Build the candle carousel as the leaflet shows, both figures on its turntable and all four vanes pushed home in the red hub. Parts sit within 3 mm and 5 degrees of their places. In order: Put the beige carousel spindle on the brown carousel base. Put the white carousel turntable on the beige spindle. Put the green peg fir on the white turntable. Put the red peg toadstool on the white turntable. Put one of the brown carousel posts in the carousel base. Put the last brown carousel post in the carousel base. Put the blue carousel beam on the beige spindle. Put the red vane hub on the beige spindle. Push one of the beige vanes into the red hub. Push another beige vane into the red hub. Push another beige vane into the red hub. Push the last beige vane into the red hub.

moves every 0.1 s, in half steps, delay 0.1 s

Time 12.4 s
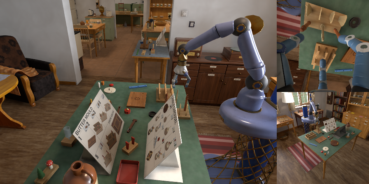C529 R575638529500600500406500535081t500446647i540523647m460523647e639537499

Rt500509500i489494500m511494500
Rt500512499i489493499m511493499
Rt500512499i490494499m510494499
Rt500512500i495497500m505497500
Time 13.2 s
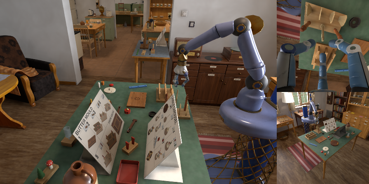C529 R575638529500600500406500535034t500473646i521512647m479512647e639537499

Rt500501500i499499500m501499500
Rt500507499i495497498m505497498
Rt500503500i501500500m499501500
R500504500i502501501
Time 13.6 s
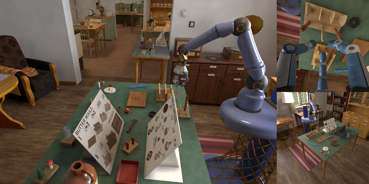C529 R575638529500600500406500535027t500476646i518510646m482510646e639537499

R502524501t500499501
R502546501m498501501
R500552500
R500552500
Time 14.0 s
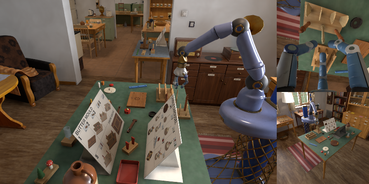C529 R575643529500600500406500535029t500477647i519511647m481511646e637538500

R500548500
R500544500
R500540500
R500538500
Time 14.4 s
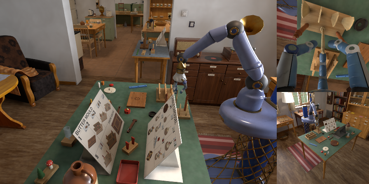C529 R575652529500600500406500535029t500477647i519511647m480512647e632541502

R500524500
hold
R500502500
R500502500
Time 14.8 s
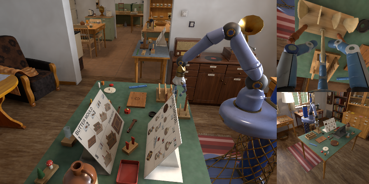C529 R575659529500600500406500535029t500477647i519511647m480512647e630543503

Rt500502500i498499500m502499500
Rt500505500i496498500m504497500
Rt500505500i495497500m504497500
Rt500505500i495497500m504497500
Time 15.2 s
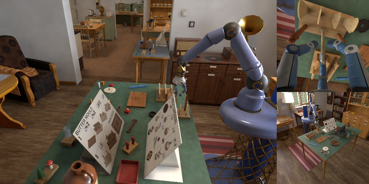C529 R575659529500600500406500535024t500480647i517510647m482510647e630543503

Rt500505500i495497500m505498500
Rt500505500i495497500m505498500
Rt500505500i495497500m505498500
Rt500505500i495497500m505497500
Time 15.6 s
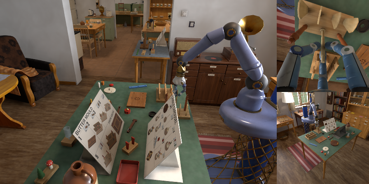C529 R575659529500600500406500535011t500487647i511507647m488507647e630543503

Rt500505500i495497500m505497500
Rt500502499i497498498m503498498
Rt500506496i491495494m508495494
Rt500510494i487492491m513492491
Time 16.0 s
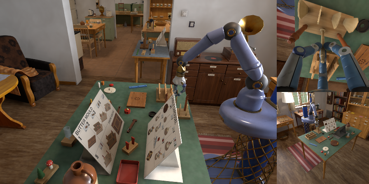C529 R575658529500600500406500535006t500489647i509505648m490506647e630543503

Rt500511494i486492491m514492491
hold
hold
R500474500t500510495
R500442500m513493492
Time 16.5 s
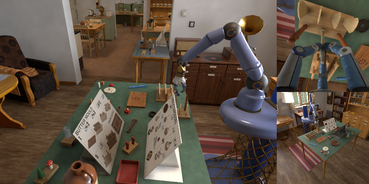C529 R575659529500600500406500535005t500490646i508504646m490506646e630543503

R502412501
R498390504
R491384518500502500500
R480392539500504500500
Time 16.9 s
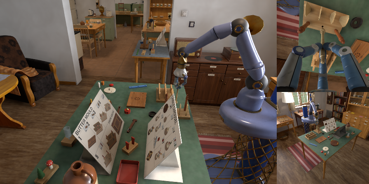C529 R575640530500600500406500535004t500490646i508504646m490506646e638537499

R463422571500508500500
R450456596501510498500
R443484608499510497500
R445500605500510500500
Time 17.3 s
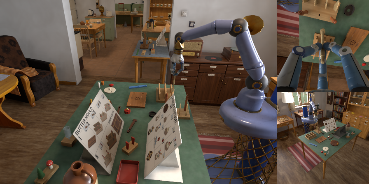C529 R568621544500600501408499540004t500490646i508504646m490506646e636540503

R458506584501508503500
R471506559501506503500
R484504530
R494504511
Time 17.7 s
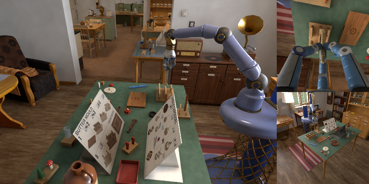C529 R558621562500600500411500545004t500490646i508504646m490506646e624553515

hold
hold
hold
B500498500
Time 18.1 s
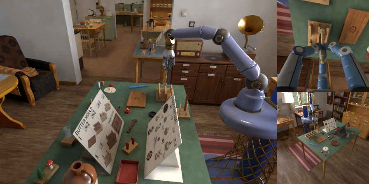C529 R558621563499600500411499546004t500490646i508504646m490506646e624554516

B500494499
B499489499
B499485498
B499482497
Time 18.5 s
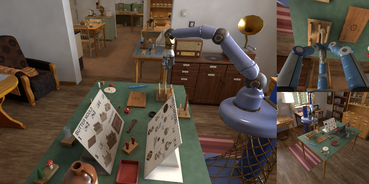C529 R558621567499600500411499546004t500490646i508504646m490506646e624553518

B499478497
B499473497
B498469496
B498465496
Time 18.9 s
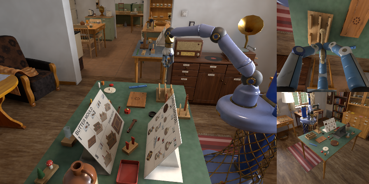C529 R559621579499600500412499547004t500490646i508504646m490506646e624553529

B498462495
B498460495
B498457495
B498454494
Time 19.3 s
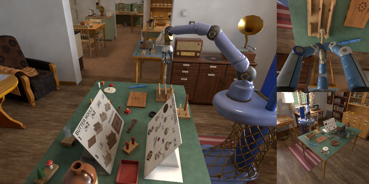C529 R560621598499600500412499548004t500490646i508504646m490506646e625554546

Ri486494492 B497452494
B497450494
B497448493
B497446493
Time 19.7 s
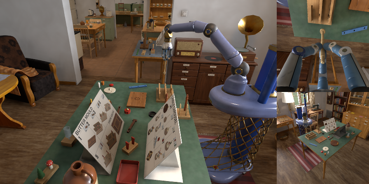C529 R563621622499600500413499550004t500490646i508505646m490506646e626554569

B497446493
B497445493
B497445493
R500502500 B497445493
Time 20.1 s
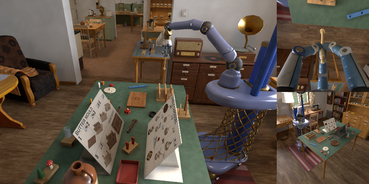C529 R566621649499600500414499552004t500490646i508505646m490506646e629554594

B497445493
B497446493
B497447493
B497448494
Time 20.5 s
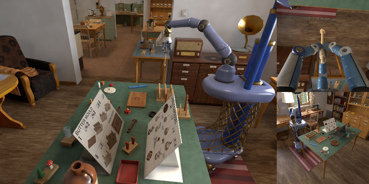C529 R570621676499600500416499553004t500490646i508505646m490506646e631554620

B497450494
B498453494
B498455494
B498457495
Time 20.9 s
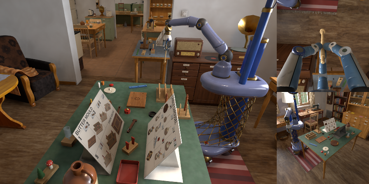C529 R574621700499600500417499555004t500490646i508505646m490506646e634554643

B498460495
B498464495
B498467496
B498470496
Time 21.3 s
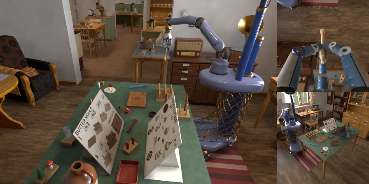C529 R578621719499600500417499556004t500490646i508505646m490506646e637554662

B498474497
B499479497
B499483498
B499487499
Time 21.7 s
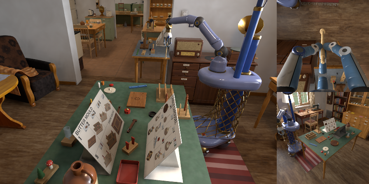C529 R580621731499600500418499557004t500490646i508505646m490506646e639554674

B500491499
B500496500
hold
Ri486492492m513494493
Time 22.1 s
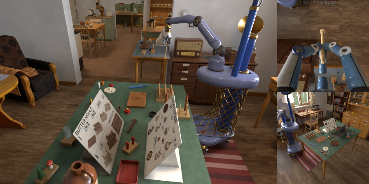C529 R580622737500600500418500557004t500490646i508505646m490506646e641552678

hold
hold
hold
hold
